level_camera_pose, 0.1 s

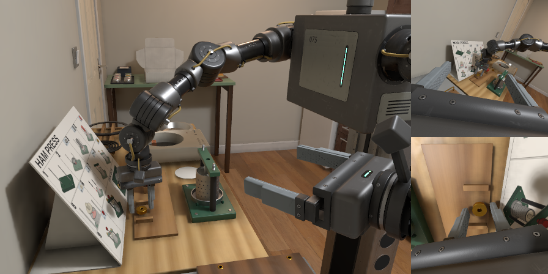R -169 492 790, 0 100 1, -91 0 -41, 43. L 105 186 394, -70 7 71, 71 -9 70, 110. Camera 1364, 1 34 94, 100 -2 0
R458623448500600501409500459043 L526546348430507571571491570110

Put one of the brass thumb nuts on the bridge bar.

R458625448500600501409500459043 L526546349
